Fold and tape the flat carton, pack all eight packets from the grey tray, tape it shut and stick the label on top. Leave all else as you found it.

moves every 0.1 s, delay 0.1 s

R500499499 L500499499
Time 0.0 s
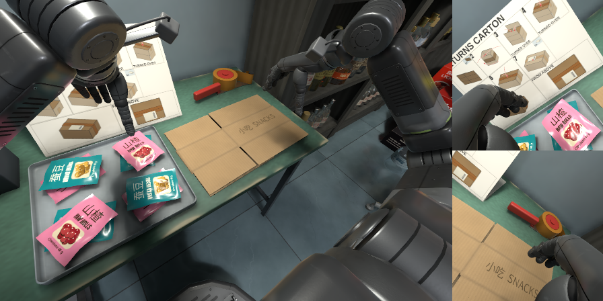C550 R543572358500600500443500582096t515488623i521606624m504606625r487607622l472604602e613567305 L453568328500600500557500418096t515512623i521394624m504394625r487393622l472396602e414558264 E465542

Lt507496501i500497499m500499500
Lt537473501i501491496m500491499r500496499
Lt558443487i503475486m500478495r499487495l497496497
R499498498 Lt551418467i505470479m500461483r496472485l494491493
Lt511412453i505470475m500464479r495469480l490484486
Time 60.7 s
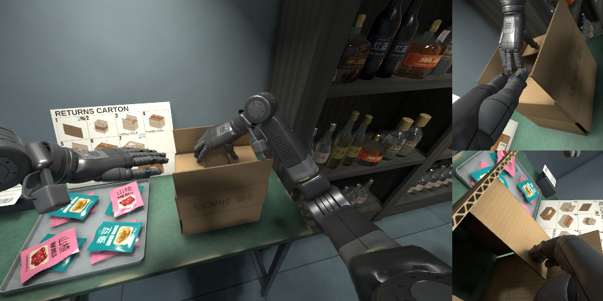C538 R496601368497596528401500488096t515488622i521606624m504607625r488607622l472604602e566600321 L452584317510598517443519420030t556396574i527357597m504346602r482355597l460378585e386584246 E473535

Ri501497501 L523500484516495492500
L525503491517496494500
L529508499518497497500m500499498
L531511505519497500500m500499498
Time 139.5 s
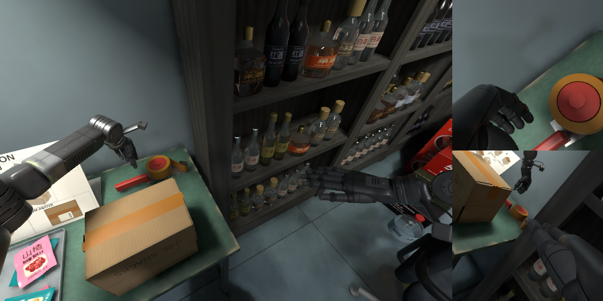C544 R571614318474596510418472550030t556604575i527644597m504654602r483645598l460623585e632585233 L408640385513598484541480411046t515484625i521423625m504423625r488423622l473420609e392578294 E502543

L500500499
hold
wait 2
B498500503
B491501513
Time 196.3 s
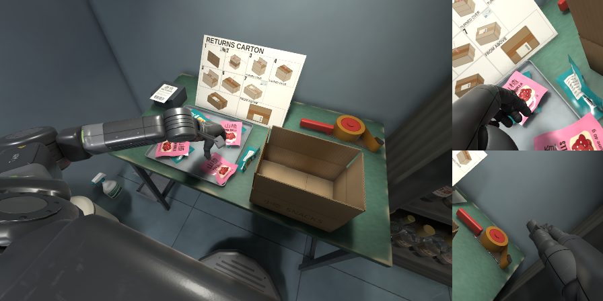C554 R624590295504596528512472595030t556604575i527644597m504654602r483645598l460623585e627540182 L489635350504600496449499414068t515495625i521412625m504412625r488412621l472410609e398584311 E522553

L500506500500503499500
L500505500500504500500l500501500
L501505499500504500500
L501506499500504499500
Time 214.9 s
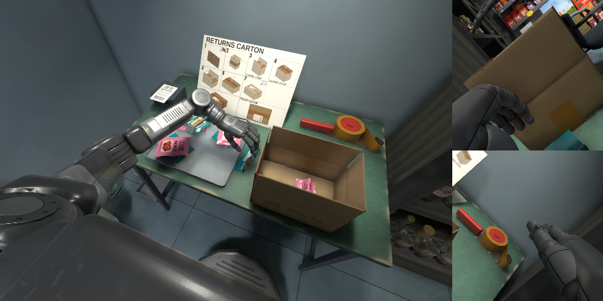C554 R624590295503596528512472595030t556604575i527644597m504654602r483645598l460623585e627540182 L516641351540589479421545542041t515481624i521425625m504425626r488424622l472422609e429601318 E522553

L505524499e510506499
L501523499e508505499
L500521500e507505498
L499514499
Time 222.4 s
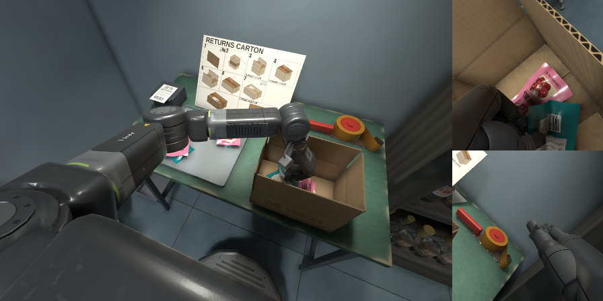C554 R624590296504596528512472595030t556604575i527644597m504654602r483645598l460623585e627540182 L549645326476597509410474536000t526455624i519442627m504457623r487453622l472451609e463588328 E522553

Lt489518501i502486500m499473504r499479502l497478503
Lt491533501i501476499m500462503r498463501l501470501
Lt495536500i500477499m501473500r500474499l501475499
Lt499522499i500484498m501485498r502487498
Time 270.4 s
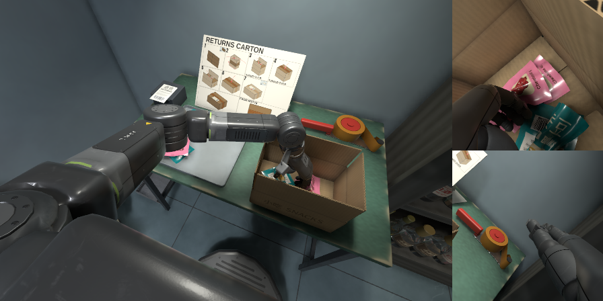C554 R624590295503596528512472595030t556604575i527644597m504654602r483645598l460623585e627540182 L549647326476597509410474535066t515494625i521412626m504413625r487417622l472413610e463585330 E522553

hold
hold
L499497500
L499487500e500491505
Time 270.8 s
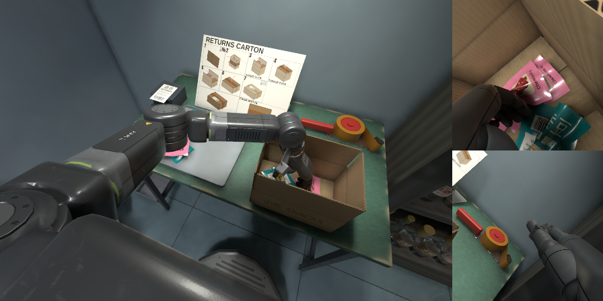C554 R624590295503596528512472595030t556604575i527644597m504654602r483645598l460623585e627540182 L549647326476597509410474535068t515495625i521412626m504411625r488411621l473410609e463585329 E522553

L499475500
L499469501
L499469500
L499469500
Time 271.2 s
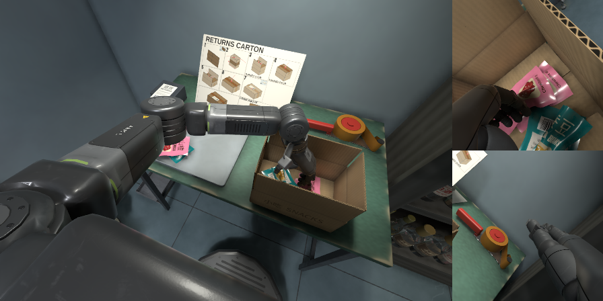C554 R624589295503596528512472595030t556604575i527644597m504654602r483645598l460623585e627540182 L549639326476597509410474535068t515495625i521412626m504411625r488411621l473410608e463581332 E522553

L499470500
L498480500
hold
hold
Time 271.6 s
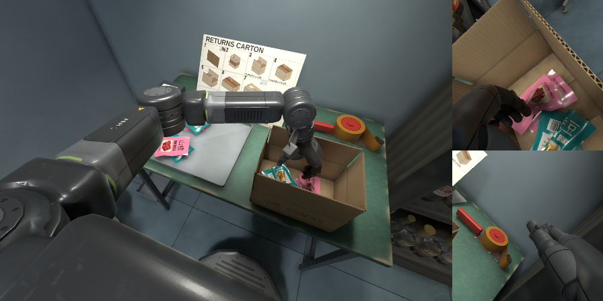C554 R624589295503596528512472595030t556604575i527644597m504654602r483645598l460623585e627540182 L549628326476597509410474535068t515495625i521412626m504411625r488411621l473410608e462576334 E522553

hold
hold
L499475500t500501500i500499500m500499500r500499500l500499500
L499452500
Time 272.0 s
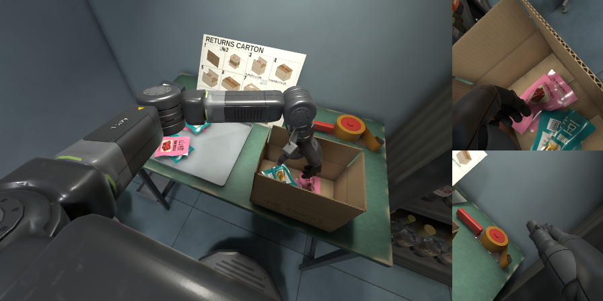C554 R624589295503596528512472595030t556604575i527644597m504654602r483645598l460623585e627540182 L549625326476597508410474535069t515495625i521412626m504411625r488411621l473409608e462575334 E522553

L497441501501499499500e500469508
L493449502501497500500t500503500i500497500m500497500r500497500l500498499e495471507
L485461505500492499500t500508500i500491500m500491500r500491500l499493497
L477474508500488498500t500511500i500489500m500488500r500488500l500492497
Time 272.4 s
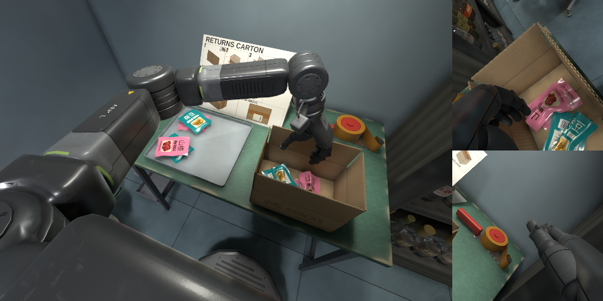C554 R624590295503596528512472595030t556604575i527644597m504654602r483645598l460623585e627540182 L547606327476597509409475532073t515497625i521409626m504409625r488409622l473409608e461566336 E522553

L469487512501484498500t500509500i500491500m500491500
L465495515501482498500l500495497
L463500515501480497500
L463500515501480497500
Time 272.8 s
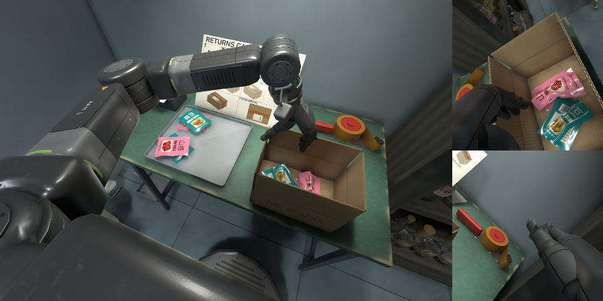C554 R624590295503596528512472595030t556604575i527644597m504654602r483645598l460623585e627540182 L535602332478597505403478510094t515508624i521398626m504399625r488398622l473401605e449563338 E522553

L462500515501480497500
L463500515501480497500
L462500515501480497500
L462500515501480497500
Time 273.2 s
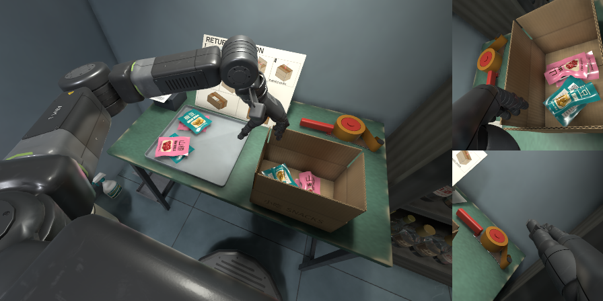C554 R624590295503596528512472595030t556604575i527644597m504654602r483645598l460623585e627540182 L519602338483599500404483478094t515508624i521398626m504399625r488398622l472399604e427564334 E522553

L462501516501480498500e461496487
L462502516501480498500
L463505515501480497500
L462508515501480497500
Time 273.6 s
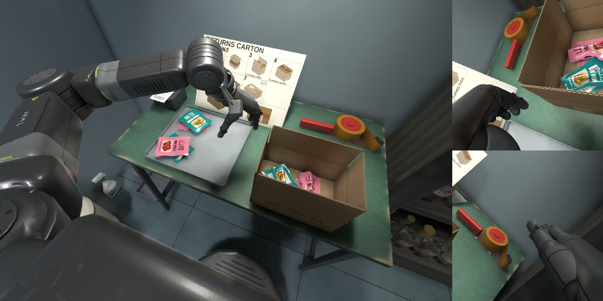C554 R624590295503596528512472595030t556604575i527644597m504654602r483645598l460623585e627540182 L504603345487599497414487451094t515508624i521398626m504399625r488398622l472399604e411563328 E522553

L462512515501480497500
L462516515501480497500
L463518515501480497500
L463518515501480498500
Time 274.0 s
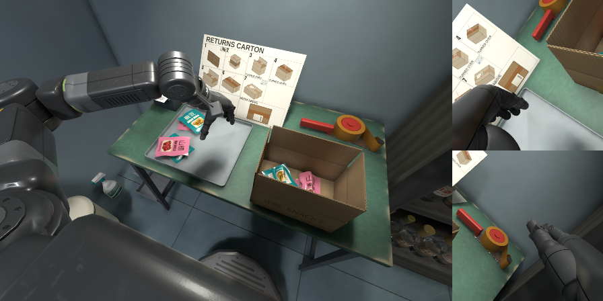C554 R624589295503596528512472595030t556604575i527644597m504654602r483645598l460623585e627540182 L489609351493600496431492428094t515508624i521398626m504399625r488398622l472399604e398564319 E522553

L462518516501480498500
L462519515502480497500
L462519515502480497500
L463519515501480497500
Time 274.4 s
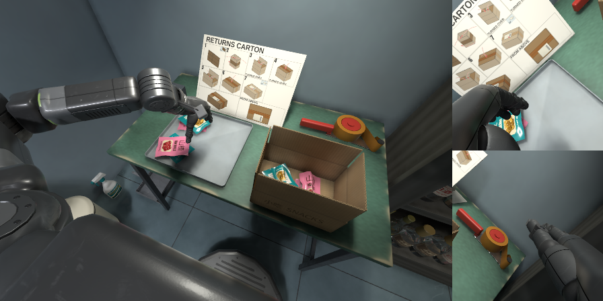C554 R624589295503596528512472595030t556604575i527644597m504654602r483645598l460623585e627540182 L476616356497600496451495413094t515508624i521398626m504399625r488398622l472399604e391563312 E522553

L463519516501480497500
L463518515501480497500
L464518515501480498500
L463519515502480498500
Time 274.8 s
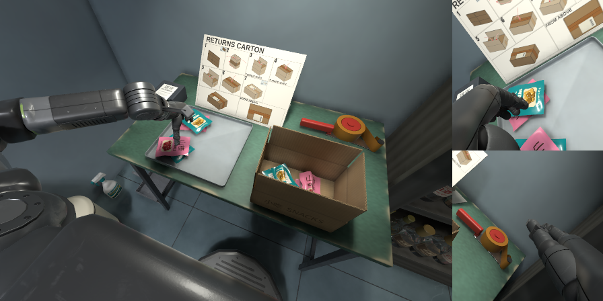C554 R624589295504596528512472595030t556604575i527644597m504654602r483645598l460623585e627540182 L459625363503600497481498402094t515508624i521398626m504399625r488398622l472399604e383561304 E522553

L463519515502480497500
L465517514501481497500
L478511509501488498500
L492504504
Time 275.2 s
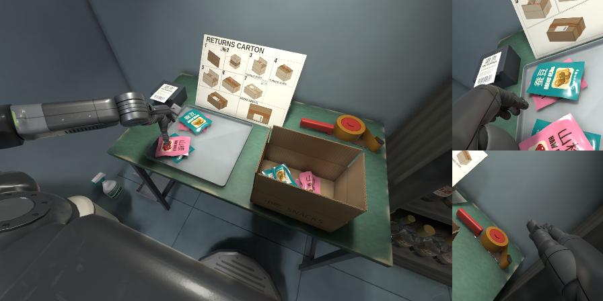C554 R624589295504596528512472595030t556604575i527644597m504654602r483645598l460623585e628540182 L446632368507600501505500400094t515508624i521398626m504399625r488398622l472399604e381560300 E522553

hold
L501499501500500501500
L501499500
hold
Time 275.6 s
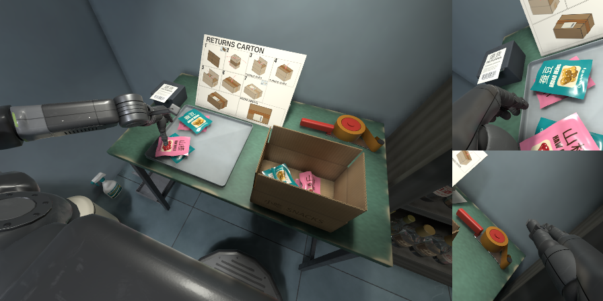C554 R624589295504596528512472595030t556604575i527644597m504654602r483645598l460623585e627540182 L446632368507600501505501400094t515508624i521398626m504399625r488398622l472399604e381560300 E522553

hold
hold
hold
L501500501
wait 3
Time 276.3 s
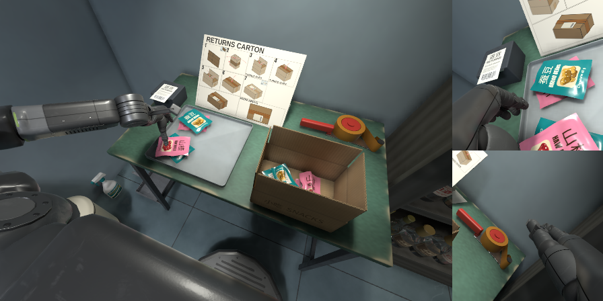C554 R624589295504596528512472595030t556604575i527644597m504654602r483645598l460623585e627540182 L446632368507600501505501400094t515508624i521398626m504399625r488398622l472399604e381561301 E522553

L502519500499502500500
L504537500499504500500e507510508
L504544499499505499500
L503536500500504499500
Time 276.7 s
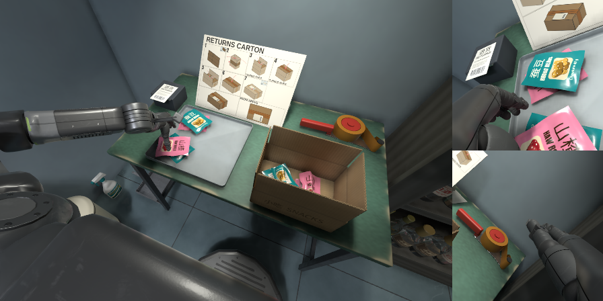C554 R624589295504596528512472595030t556604575i527644597m504654602r483645598l460623585e627540182 L447642368507600500502500400094t515508624i521398626m504399625r488398622l472399604e383563302 E522553

L501529499
L501522500
L500512500
hold
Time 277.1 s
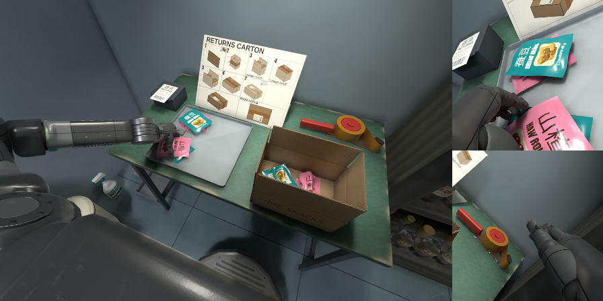C554 R624590295504596528512472595030t556604575i527644597m504654602r483645598l460623585e628540182 L447653368507600499499499400094t515508624i521398626m504399625r488398622l472399604e385568304 E522553

hold
hold
Lt500495500i500502500m500505500r500505500l500519505
hold
Li500503500m500505500r500505500l500516504
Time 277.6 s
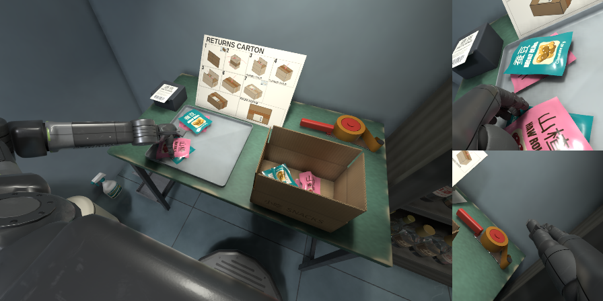C554 R624590295504596528512472595030t556604575i527644597m504654602r483645598l460623585e628540182 L447653368507600500499500400089t515505625i521400626m504401625r488401622l472409607e385568304 E522553

Lt500496500i500504500m500505500r500505500l500509501
Lt500496500m500505500r500505500l500507500
Lt500495500i500503500m500505500r500505500
Lt500496500i500503500m500505500r500505500l500506500
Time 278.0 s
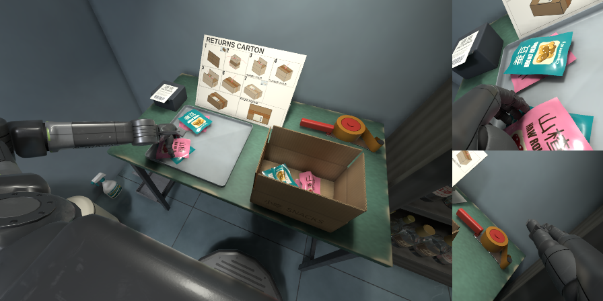C554 R624590295504596528512472595030t556604575i527644597m504654602r483645598l460623585e628540182 L447653368507600500499500400079t515500625i521404626m504407625r488407621l472423609e385568304 E522553

Lt500496500m500505500r500505500l500506500
Lt500496500i500503500m500505500r500505500l500506500
Lt500496500i500503500m500505500r500505500l500505500
Lt500496500m500505500r500505500l500505500
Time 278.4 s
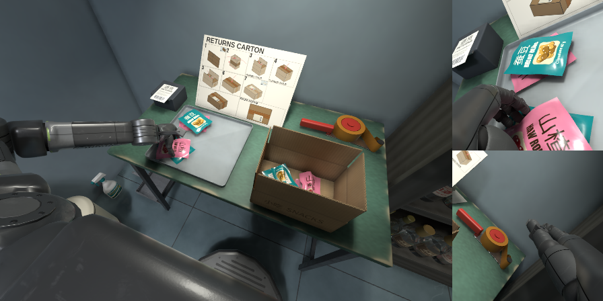C554 R624590295504596528512472595030t556604575i527644597m504654602r483645598l460623585e628540182 L447653368507600500499500400071t515496624i521408626m504412625r488413621l472430609e385568304 E522553

Lt500495500i500503500m500505500r500505500l500505500
Lt500495500m500505500r500505500l500505500
Lt500495500i500503500m500505500r500505500l500505500
Lt500495500i500503500m500505500r500505500l500505500
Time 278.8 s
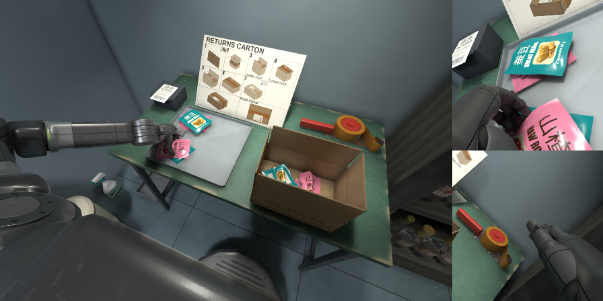C554 R624590295504596528512472595030t556604575i527644597m504654602r483645598l460623585e628540182 L447653368507600500499500400062t515491624i521411626m504417626r488419621l472436609e385568304 E522553

Lt500495500m500505500r500505500l501505500
Lt500495500i500503500m500505500r500505500l501505500
Lt500495500i500503500m500506500r500505500l500505500
Lt500495500m500506500r500505500l500504500
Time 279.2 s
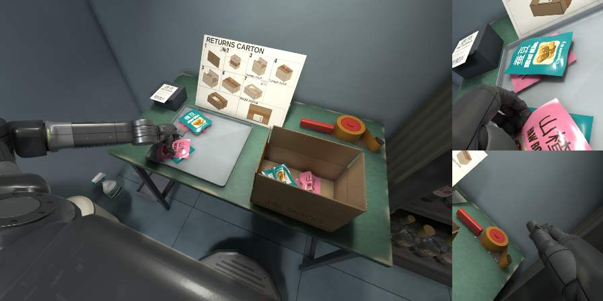C554 R624590295504596528512472595030t556604575i527644597m504654602r483645598l460623585e628540182 L447653368507600500499500400054t515487625i521414626m504422626r488424622l473442609e385568304 E522553

Lt500494500i500503500m500506500r500505500l500505500
Lt500494500i500504500m500506500r500505500l500505500
Lt500494500m500507500r500505500l500505500
Lt500494500i501504500m500507499r500505500
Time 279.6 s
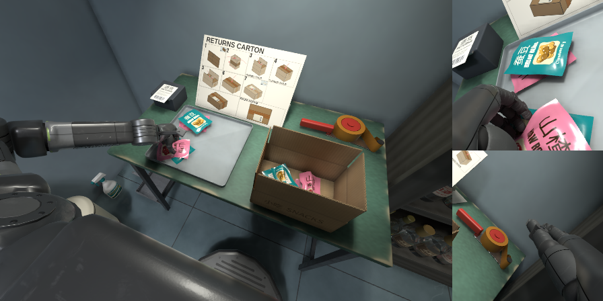C554 R624590295504596528512472595030t556604575i527644597m504654602r483645598l460623585e628540182 L447653368507600500499500400045t515483625i520419626m504428626r488430622l472449609e385568304 E522553

Lt500493500i501505500m500508499r500505500
Lt500493500i500505500m500508499r500506500
Lt500492499i500506499m500507499r500506500
Lt500491499i500506499m500507499r500506500
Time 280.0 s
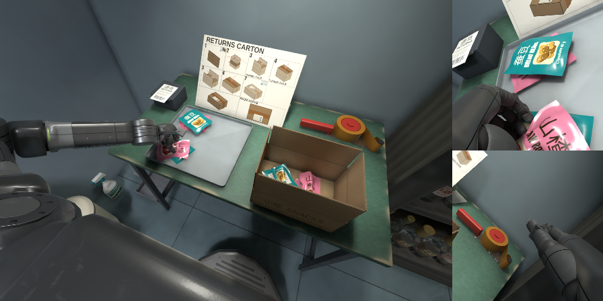C554 R624590295504596528512472595030t556604575i527644597m504654602r483645598l460623585e628540182 L447653368507600500499500400035t515478625i521424626m504434626r488436622l472451609e385568304 E522553

Li500506500m500507499r500506499
Lt500493499m500507499r500506499
Lt500493499i500504500m501507499r500506500
Lt500493500i500506500m501507499r500505500
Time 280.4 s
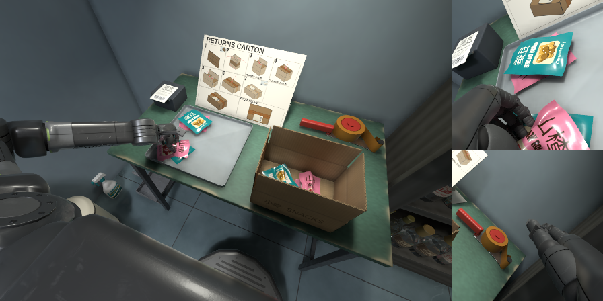C554 R624590295504596528512472595030t556604575i527644597m504654602r483645598l460623585e628540182 L447653368507600500499500400025t515474625i521430626m504438626r488443622l472451609e385568304 E522553

Lt500493500i500506500m500507499r500505500
Lt500493500i500505500m500507499r500506499
Lt500491499i500506500m500507499r500506500
Lt500491499i500506500m500508499r500506500
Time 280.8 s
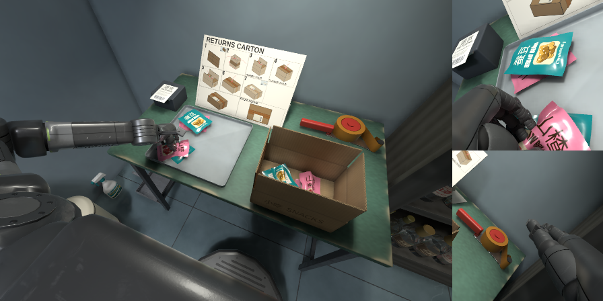C554 R624590295504596528512472595030t556604575i527644597m504654602r483645598l460623585e628540182 L447653368507600500499500400016t515470625i521435626m504443627r487448622l472451609e385568304 E522553

Lt500491499i500506500m500508499
Lt500497499i500507499m500509498
Li500508499
Lt500498499i500508499m501504498
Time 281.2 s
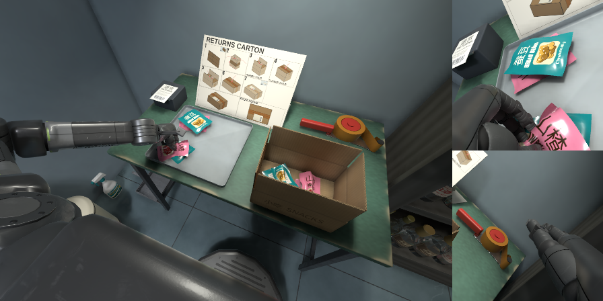C554 R624590295504596528512472595030t556604575i527644597m504654602r483645598l460623585e628540182 L447653368507600500499500400008t515468625i521441626m503448627r487453622l472451609e385568304 E522553

hold
Li500507499
Li500507499
Li500507499
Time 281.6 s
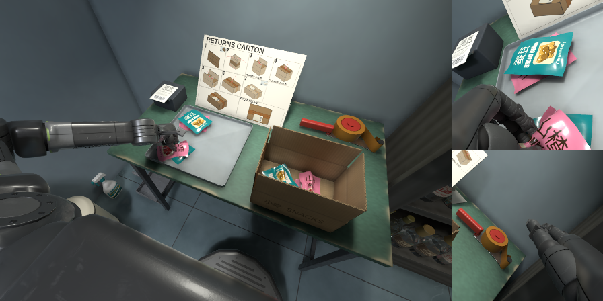C554 R624590295504596528512472595030t556604575i527644597m504654602r483645598l460623585e628540182 L447653368507600500499500400006t515469625i521446626m504449627r487453622l472451609e385568304 E522553

Lt500494499i500504499
Lt500488497i499505498m500505498
Lt501482495i499507497m500506497
Lt502479494i499508497m501507497
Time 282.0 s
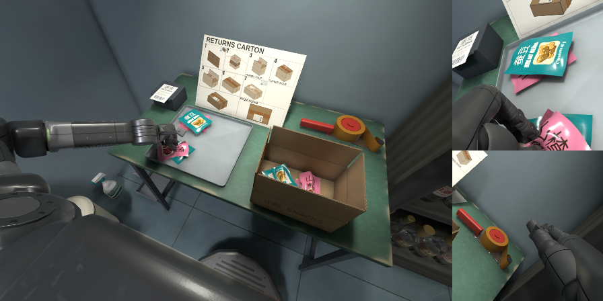C554 R624590295504596528512472595030t556604575i527644597m504654602r483645598l460623585e628540182 L447653368507600500499500400001t515467625i521451625m504450626r487453622l472451609e385568304 E522553

Lm501507497
Li499508497
Lt502481494m500507497
hold
